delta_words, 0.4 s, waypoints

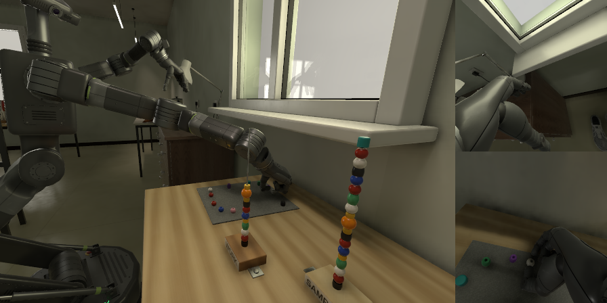R 162 301 643, -4 95 31, 99 0 11, 12, tips 17 28 106, 17 66 108, 6 43 74, -10 40 66, -22 39 59. L -248 -47 1021, 0 100 0, -74 0 -67, 96, tips 15 12 123, 21 -106 124, 4 -106 125, -13 -107 122, -28 -104 102. Camera 315, 0 25 97, 100 -2 0

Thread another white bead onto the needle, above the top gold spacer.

R right 2 down 12 near 1 tipaway 0 close 6t500504500i501493500m500500500r500500500l500500500 L right 0 tipaway 0
